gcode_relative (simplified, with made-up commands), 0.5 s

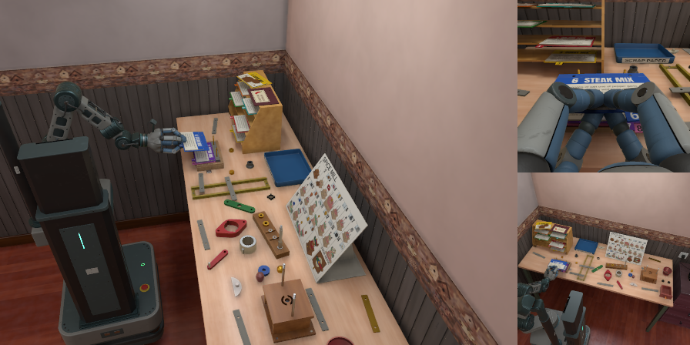R 175 -452 116, -4 -99 -16, -71 14 -69, 6, tips 0 -12 156, 12 0 156, 0 13 156, -13 0 157. Base. Camera -1474 -342 1184, 76 -22 -61, -27 -96 1

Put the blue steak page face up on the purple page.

G91 G1 X4.7 Y-31.8 Z-6.1 A-1.3 B0.3 C-2.3 S0.0
M100 (index) -1.0 0.0 0.0
